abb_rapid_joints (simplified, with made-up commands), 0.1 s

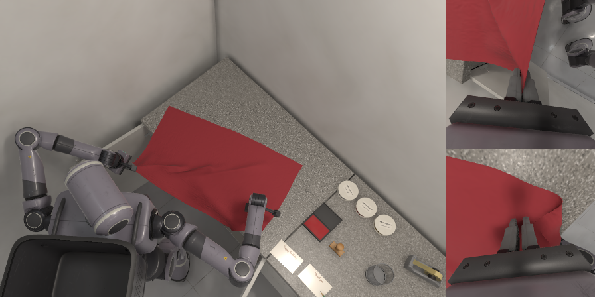R joints 84 125 -98 117 87 -79 -92, 169 -563 884, -2 0 -100, -99 10 2, 11. L joints 115 15 -112 121 -92 58 -15, 348 12 943, 22 -17 -96, -83 48 -28, 7. Torso joints 362. Camera -214 -472 2509, 39 4 -92, 6 -100 -1
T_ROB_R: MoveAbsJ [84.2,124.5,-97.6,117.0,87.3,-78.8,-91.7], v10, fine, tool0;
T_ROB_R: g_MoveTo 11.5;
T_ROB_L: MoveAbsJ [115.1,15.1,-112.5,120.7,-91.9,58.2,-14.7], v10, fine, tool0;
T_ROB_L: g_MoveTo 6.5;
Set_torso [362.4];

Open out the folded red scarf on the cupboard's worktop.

T_ROB_R: MoveAbsJ [84.1,124.7,-98.2,117.2,87.0,-78.3,-91.6], v30, fine, tool0;
T_ROB_R: g_MoveTo 21.5;
T_ROB_L: MoveAbsJ [115.1,15.0,-112.4,120.6,-91.7,58.2,-14.9], v10, fine, tool0;
T_ROB_L: g_MoveTo 0.0;
